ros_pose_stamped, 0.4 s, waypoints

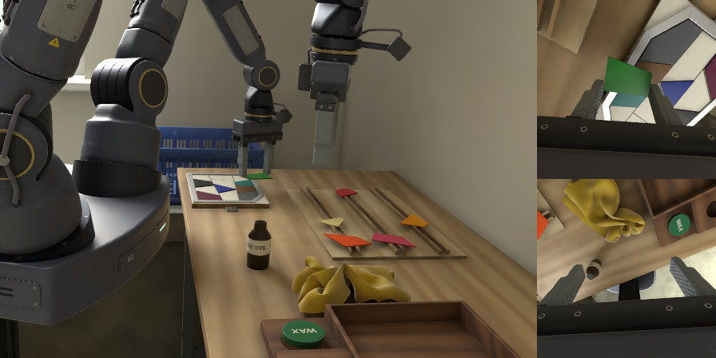R 445 -27 1046, 0 0 -100, 0 -100 0, 110. L 254 491 853, 0 0 -100, -70 -71 0, 58. Base. Camera 500 -892 1244, -15 95 -28, 98 17 7
right_pose: {position: {x: 0.4447, y: -0.0271, z: 1.0460}, orientation: {x: 1.000, y: 0.000, z: -0.001, w: 0.001}}
right_gripper: {position: 0.1100}
left_pose: {position: {x: 0.2539, y: 0.4910, z: 0.8530}, orientation: {x: 0.925, y: -0.379, z: 0.001, w: 0.001}}
left_gripper: {position: 0.0580}
base: {forward: 0.0000, left: 0.0000, turn_left: 0.000}

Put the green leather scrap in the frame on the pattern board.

right_pose: {position: {x: 0.4449, y: -0.0273, z: 1.0460}, orientation: {x: 1.000, y: 0.000, z: 0.000, w: 0.001}}
left_pose: {position: {x: 0.1706, y: 0.5410, z: 0.8416}, orientation: {x: 0.852, y: -0.523, z: -0.001, w: -0.001}}
left_gripper: {position: 0.0554}
